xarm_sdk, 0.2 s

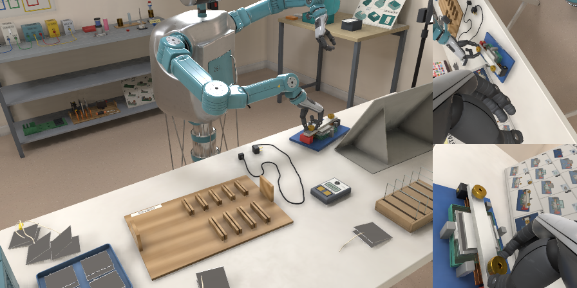R 560 -66 70, 0 0 -100, 88 48 0, 11, tips 14 29 124, 17 65 125, 6 44 69. L 496 368 271, 61 29 -73, 0 93 36, 22, tips 15 -28 124, 24 -65 125, 7 -66 125. Base. Camera 959 -1382 785, -47 73 -50, 86 51 -6
right.set_servo_cartesian([560.0, -66.4, 70.2, -179.9, -0.1, 118.6])
right.set_gripper_position(96)
right.move_thumb(14.0, 28.8, 124.3)
right.move_index(17.2, 64.9, 125.2)
right.move_middle(6.4, 44.5, 69.2)
left.set_servo_cartesian([495.9, 368.3, 271.1, 153.7, 34.9, 164.2])
left.set_gripper_position(195)
left.move_thumb(15.2, -28.5, 124.3)
left.move_index(23.9, -65.5, 125.4)
left.move_middle(6.8, -65.5, 125.2)
base.move(0.0, 0.0, 0.0)

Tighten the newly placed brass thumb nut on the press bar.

right.set_servo_cartesian([559.8, -66.0, 70.5, -179.9, -0.1, 118.6])
right.set_gripper_position(91)
right.move_thumb(18.0, 27.3, 124.3)
right.move_index(14.8, 66.3, 125.2)
right.move_middle(6.3, 44.4, 68.4)
left.set_servo_cartesian([495.9, 368.4, 271.3, 153.7, 34.9, 164.2])
left.set_gripper_position(193)
left.move_thumb(15.4, -28.8, 124.4)
left.move_index(23.6, -64.9, 125.4)
left.move_middle(6.8, -65.0, 125.1)
